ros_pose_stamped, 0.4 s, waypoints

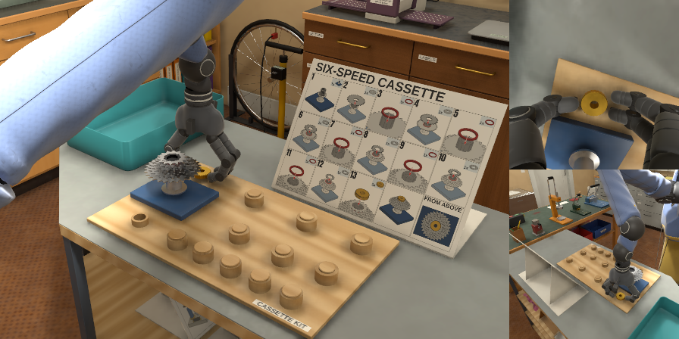R 807 -382 17, -1 0 -100, -16 -99 0, 47, tips 0 -35 158, 15 34 160, -15 34 160. Base. Camera -315 -760 691, 85 19 -49, 23 -97 1
pose: {position: {x: 0.8069, y: -0.3821, z: 0.0165}, orientation: {x: 0.997, y: -0.080, z: -0.005, w: 0.002}}
gripper: {position: 0.0467}
thumb: {thumb_x: 0.0000, thumb_y: -0.0351, thumb_z: 0.1582}
index: {index_x: 0.0152, index_y: 0.0345, index_z: 0.1600}
middle: {middle_x: -0.0152, middle_y: 0.0338, middle_z: 0.1603}
base: {forward: 0.0000, left: 0.0000, turn_left: 0.000}

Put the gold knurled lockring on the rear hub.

pose: {position: {x: 0.8068, y: -0.3818, z: 0.0165}, orientation: {x: 0.997, y: -0.080, z: -0.005, w: 0.001}}
gripper: {position: 0.0296}
thumb: {thumb_x: 0.0000, thumb_y: -0.0241, thumb_z: 0.1582}
index: {index_x: 0.0152, index_y: 0.0235, index_z: 0.1600}
middle: {middle_x: -0.0152, middle_y: 0.0228, middle_z: 0.1603}
base: {forward: 0.0001, left: 0.0000, turn_left: 0.001}
